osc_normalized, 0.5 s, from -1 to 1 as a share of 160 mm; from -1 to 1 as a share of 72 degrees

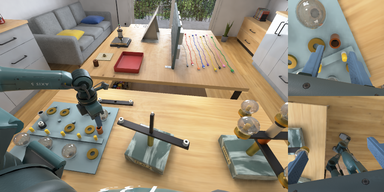R 330 -441 371, -1 -1 -100, -78 -62 1, 110. L 339 394 98, -1 -1 -100, -35 -94 1, 44. Base. Head 28 42. Camera 103 39 577, 66 35 -67, 47 -88 0

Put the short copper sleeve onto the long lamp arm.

[0.000, 0.000, 0.000, 0.000, 0.000, 0.000, -1.00, 0.004, 0.014, -0.271, 0.000, 0.000, -0.002, 0.28, 0.000, 0.000, 0.000, 0.000, 0.000]
